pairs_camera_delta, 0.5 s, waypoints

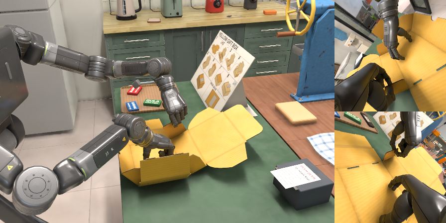R -31 169 1074, 4 87 50, 75 -35 56, 73, tips 13 -1 124, 24 88 125, 7 86 124, -10 41 64, -21 39 58. L 28 51 1170, 20 81 56, -31 -49 82, 0, tips 17 -37 107, 19 -51 108, 6 -44 65, -10 -41 57, -22 -41 53. Base. Camera 688, -3 -87 -49

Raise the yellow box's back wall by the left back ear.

R: position x=-2 y=+18 z=+4 rotation rx=-0.7 ry=+0.3 rz=+0.9 grip=-14 thumb thumb_x=+2 thumb_y=+9 thumb_z=+1 index index_x=-1 index_y=+0 index_z=+0 middle middle_x=-1 middle_y=+2 middle_z=+1 ring ring_x=+0 ring_y=+0 ring_z=+0 little little_x=+0 little_y=+0 little_z=+0 | L: position x=-44 y=+24 z=-3 rotation rx=+3.1 ry=-2.9 rz=-7.8 thumb thumb_x=+4 thumb_y=-23 thumb_z=-17 index index_x=+5 index_y=+21 index_z=-19 middle middle_x=+0 middle_y=-1 middle_z=-2 ring ring_x=-1 ring_y=-2 ring_z=-1 little little_x=+0 little_y=+0 little_z=-1 | base forward=+0 left=+0 turn_left=+0.0
